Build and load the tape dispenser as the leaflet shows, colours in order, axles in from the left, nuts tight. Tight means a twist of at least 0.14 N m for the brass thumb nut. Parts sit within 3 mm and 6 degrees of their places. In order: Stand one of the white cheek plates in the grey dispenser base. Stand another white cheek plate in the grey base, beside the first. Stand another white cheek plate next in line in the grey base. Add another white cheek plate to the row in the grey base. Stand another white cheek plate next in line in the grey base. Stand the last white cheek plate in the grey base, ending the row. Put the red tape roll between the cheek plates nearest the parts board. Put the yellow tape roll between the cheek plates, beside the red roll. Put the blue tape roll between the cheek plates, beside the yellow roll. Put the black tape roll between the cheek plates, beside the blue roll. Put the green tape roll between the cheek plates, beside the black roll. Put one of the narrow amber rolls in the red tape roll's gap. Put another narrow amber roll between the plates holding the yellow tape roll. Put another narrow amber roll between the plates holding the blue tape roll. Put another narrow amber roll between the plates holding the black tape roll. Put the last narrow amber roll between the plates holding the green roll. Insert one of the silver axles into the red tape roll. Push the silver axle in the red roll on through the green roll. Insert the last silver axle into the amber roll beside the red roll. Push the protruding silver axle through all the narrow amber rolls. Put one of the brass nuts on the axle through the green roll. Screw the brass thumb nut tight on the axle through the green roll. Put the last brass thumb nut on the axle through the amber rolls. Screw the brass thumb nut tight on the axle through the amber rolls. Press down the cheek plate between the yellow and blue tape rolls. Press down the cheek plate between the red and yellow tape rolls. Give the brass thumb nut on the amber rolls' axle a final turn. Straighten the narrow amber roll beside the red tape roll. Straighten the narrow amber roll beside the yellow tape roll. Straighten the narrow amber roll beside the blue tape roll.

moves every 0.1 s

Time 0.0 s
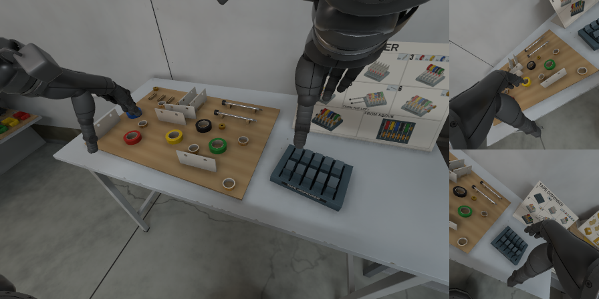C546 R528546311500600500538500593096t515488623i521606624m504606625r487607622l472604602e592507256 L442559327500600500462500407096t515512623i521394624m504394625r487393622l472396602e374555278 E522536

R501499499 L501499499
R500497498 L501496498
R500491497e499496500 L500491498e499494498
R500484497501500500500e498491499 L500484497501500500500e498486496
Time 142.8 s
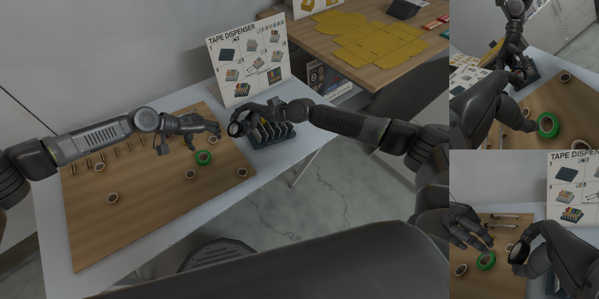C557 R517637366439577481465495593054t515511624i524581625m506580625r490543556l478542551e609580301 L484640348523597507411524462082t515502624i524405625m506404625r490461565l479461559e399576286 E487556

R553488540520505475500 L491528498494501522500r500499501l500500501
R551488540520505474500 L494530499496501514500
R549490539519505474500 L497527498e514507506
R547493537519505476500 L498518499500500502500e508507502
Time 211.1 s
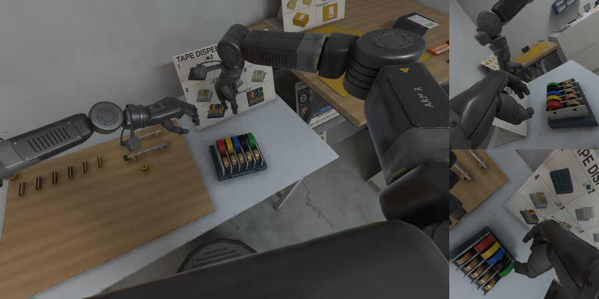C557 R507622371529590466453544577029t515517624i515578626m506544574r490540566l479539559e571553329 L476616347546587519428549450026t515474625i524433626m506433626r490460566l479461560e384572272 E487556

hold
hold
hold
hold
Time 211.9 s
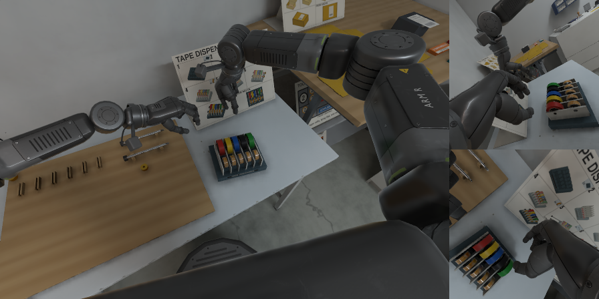C557 R507622371528590466453544577029t515517624i515578626m506544574r490540566l479539559e570554328 L476616347546587519428549450026t515474625i524433626m506433626r490460566l479461560e384573272 E487556

R501517499e502549498 L501516499e509556489
R501524499e500558497 L500523499e512564488
R501525499e498557496 L500525499e514561490
R500521499e496552496 L500522499e514553492
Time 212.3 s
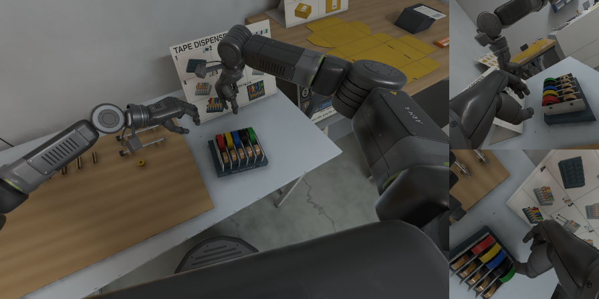C558 R507624370528590466453544577029t515517624i515578626m506544574r490540566l479539559e571568325 L476617346546587519428549450026t515474625i524433626m506433626r490460566l479461560e388590265 E487556

R500516499e495546497 L501516499e512546495
R500506499e494534498 Le510533497
Re495518498
hold
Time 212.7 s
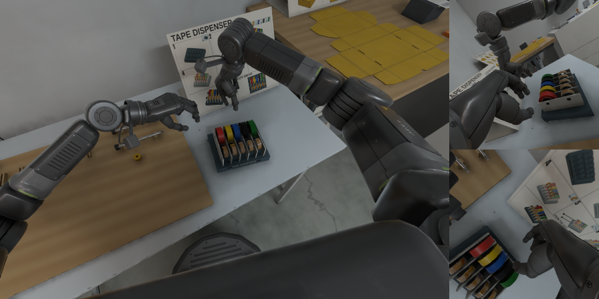C559 R507621368528590466453544577029t515517624i515578626m506544574r490540566l479539559e570576322 L477615344546587519428549450026t515474625i524433626m506433626r490460566l479461560e393597262 E487556

hold
hold
E501500
R500499499 E516501
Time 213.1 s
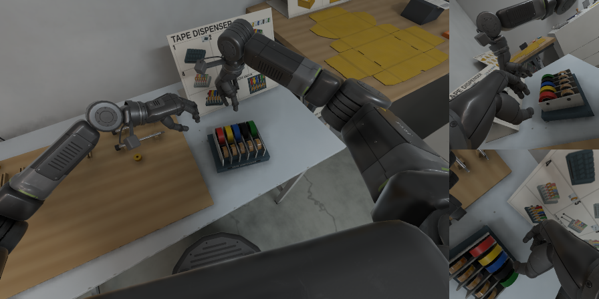C559 R507622368528590466453544577029t515517624i515578626m506544574r490540566l479539559e570577322 L477616344546587519428549450026t515474625i524433626m506433626r490460566l479461560e393597262 E487556

E541503
E567505
E576506
E563505
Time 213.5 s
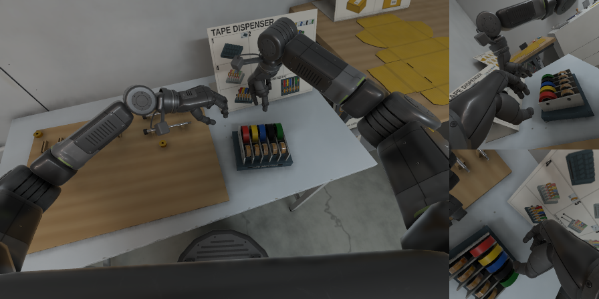C560 R537621364520590461471544585029t515517624i515578626m506544574r490540566l479539559e588576305 L502615347549587508419549467026t515474625i524433626m506433626r490460566l479461560e402597285 E500557

hold
hold
hold
hold
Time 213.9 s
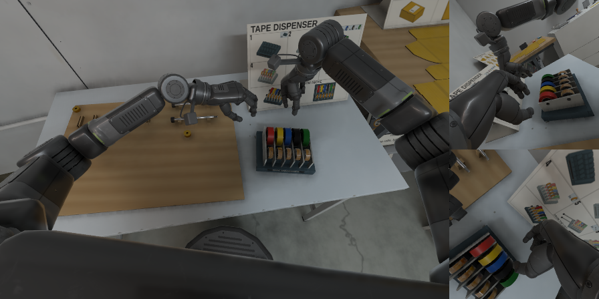C560 R554621358515590458482544588029t515517624i515578626m506544574r490540566l479539559e597576293 L517615346550587502416549478026t515474625i524433626m506433626r490460566l479461560e410597298 E507558

hold
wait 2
L493501502499495502500
L485503505497488504500
L474507510494480506500
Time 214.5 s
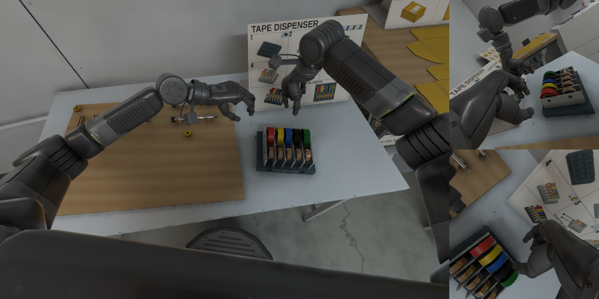C560 R554621358515590458482544588029t515517624i515578626m506544574r490540566l479539559e597576293 L514616347547588504416546470026t515474625i524433626m506433626r490460566l479461560e407596297 E507558

L465510513492473508500e481499487
L460512516491469509500
L460511517491467510500
L459511518491467510500
